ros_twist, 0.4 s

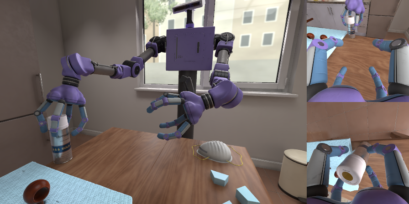R 813 -494 126, 33 -10 -94, -43 87 -24, 82, tips 0 -51 178, 51 0 178, 0 51 178, -51 0 178. L 719 -119 170, 9 -92 -37, -68 -33 65, 124, tips 0 72 179, 72 0 179, 0 -72 179, -72 0 179. Camera 1252 -22 348, -96 -21 -20, -21 98 0

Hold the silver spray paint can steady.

right_twist: {linear: {x: 0.000, y: -0.001, z: -0.002}, angular: {x: 0.00, y: 0.00, z: 0.00}}
right_gripper: {position: 0.059}
right_thumb: {thumb_x: 0.000, thumb_y: 0.017, thumb_z: 0.005}
right_index: {index_x: -0.011, index_y: 0.000, index_z: 0.006}
right_middle: {middle_x: 0.000, middle_y: -0.011, middle_z: 0.006}
right_ring: {ring_x: 0.011, ring_y: 0.000, ring_z: 0.006}
left_twist: {linear: {x: 0.000, y: 0.000, z: 0.000}, angular: {x: 0.00, y: 0.00, z: 0.00}}
left_gripper: {position: 0.124}
left_thumb: {thumb_x: 0.000, thumb_y: 0.000, thumb_z: 0.000}
left_index: {index_x: 0.000, index_y: 0.000, index_z: 0.000}
left_middle: {middle_x: 0.000, middle_y: 0.000, middle_z: 0.000}
left_ring: {ring_x: 0.000, ring_y: 0.000, ring_z: 0.000}
